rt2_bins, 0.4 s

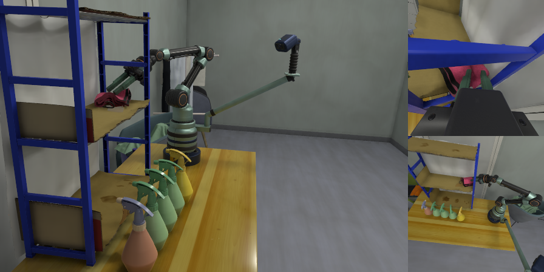R 312 -190 365, 74 -45 -50, -38 -89 25, 22. Camera 1427 287 570, -95 -12 -30, -14 99 4

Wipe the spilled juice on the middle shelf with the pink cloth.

0 128 128 126 128 128 128 186
